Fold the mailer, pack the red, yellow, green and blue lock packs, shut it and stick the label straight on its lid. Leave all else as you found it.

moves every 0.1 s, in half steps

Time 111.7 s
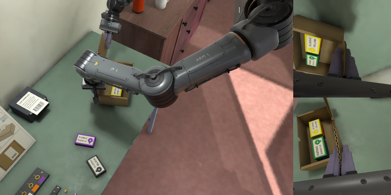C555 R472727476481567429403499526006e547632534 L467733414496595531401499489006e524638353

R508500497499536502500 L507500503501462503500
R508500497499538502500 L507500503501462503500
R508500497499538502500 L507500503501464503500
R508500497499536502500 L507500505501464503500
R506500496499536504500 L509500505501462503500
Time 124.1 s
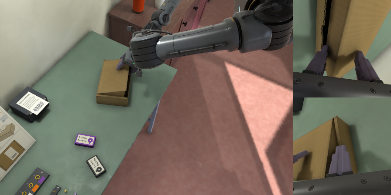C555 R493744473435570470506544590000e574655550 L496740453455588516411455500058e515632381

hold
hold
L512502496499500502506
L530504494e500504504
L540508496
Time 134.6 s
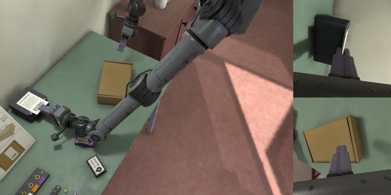C555 R490725472471588461507542591000e530654571 L410743393412515544486401507001e518676377

hold
hold
hold
L500482500498500499500
L503464497
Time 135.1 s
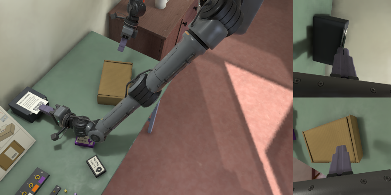C555 R490725472471588462507542591000e530654571 L410741393412515544487401507000e516673374

L515450489
L533440487
L548444493501498498500
L557462509501496498500
L565482532501494498500
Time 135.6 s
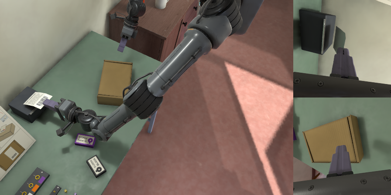C555 R490725471471588461507542590000e530654571 L419728392411516542485401507000e515652351

L574496548501490498500
L578500554499488497500
L580502554499488497500
L579500552501488498500
L580502553501488498500
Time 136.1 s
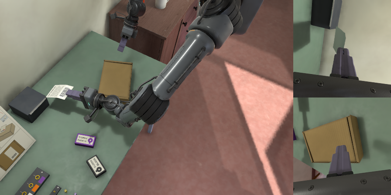C555 R490725472471588461507542590000e530654571 L441727406407519532482402505000e519652347

L580502554498488499500e522540511
L580502554498488499500e536552512
L580502554501488498500e548560514
L578502554501488498500e557566520
L578502554501488498500e563570526
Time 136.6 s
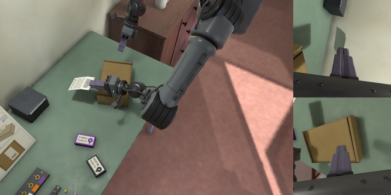C555 R490725472471588461507542591000e530654571 L463728421404521521479402504000e530666351

L580500554500488500500e571572534
L580500554498488499500e580572542
L580500554499488497500e593568549
L580502553501488498500e606564554
L580502553500488500500e617556563
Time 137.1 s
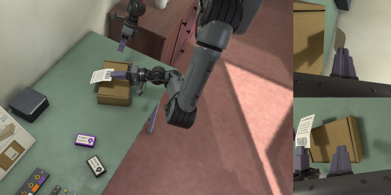C555 R490725472471588461507542591000e530654571 L484728436403523510477403502000e554685362

L571500544498488499500e605542560
L552500533499492497500e578524547
L529500520500496500500e547512529
L510500508e518506514
L501500503
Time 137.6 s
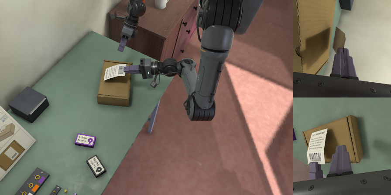C555 R490725472471588461507542591000e530654571 L497728443403524503476403501000e572692373

hold
hold
R489512479 L501514498500498500500e513500505
R479524455 L501530496e528502511
R470534433 L507542494e537502514
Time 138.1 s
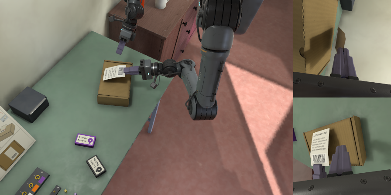C555 R488728467471588461507542590000e527655566 L497731443403524502476403501000e575692374

R464540422 L513548494e537502514
R460542416 L514542497e531500514
R460540420 L511528500e521500512
R468536434 L506514502e512500507
R478532453
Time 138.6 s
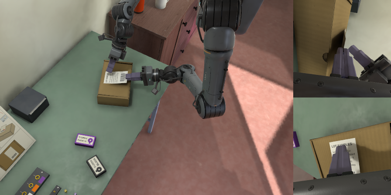C555 R478739446472588461507542591000e521661543 L499740443403524502476403501000e582692378

R488526476
R495522492
R497522501
R500520500 L500500500
hold
